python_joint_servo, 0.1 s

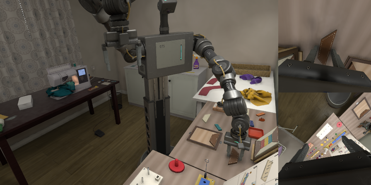R joints -25 147 32 91 -80 49 125, 482 -413 548, 0 0 -100, 0 100 0, 110. L joints 74 -11 -133 29 -54 24 -93, 620 81 15, 0 1 -100, -84 -55 0, 45. Torso joints 863. Base. Camera 1072 -565 680, -87 30 -38, 35 93 -8
right.servo_j([-0.440, 2.561, 0.558, 1.596, -1.393, 0.854, 2.182])
right.gripper.move(0.110)
left.servo_j([1.288, -0.196, -2.319, 0.500, -0.950, 0.415, -1.622])
left.gripper.move(0.045)
torso.move(0.863)
base.move(0.000, 0.000, 0.000)

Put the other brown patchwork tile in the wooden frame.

left.servo_j([1.288, -0.196, -2.319, 0.499, -0.951, 0.416, -1.623])
left.gripper.move(0.035)
